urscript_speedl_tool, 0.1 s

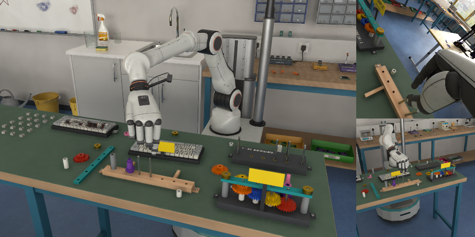R -88 527 920, 2 100 -4, 24 -4 -97, 5, tips 21 47 177, 22 86 178, 9 61 105, -14 57 94, -30 56 84. Base. Camera 1513, 0 41 91, 100 0 0

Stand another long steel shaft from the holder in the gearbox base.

speedl(in_tool([-0.037, -0.011, 0.035, 0.00, 0.00, 0.00]), a=5)
rq_move(245)
set_thumb([0.000, 0.000, 0.000])
set_index([0.000, 0.000, 0.000])
set_middle([0.000, 0.000, 0.000])
set_ring([0.000, 0.000, 0.000])
set_little([0.000, 0.000, 0.000])
set_base([0.000, 0.000, 0.00])
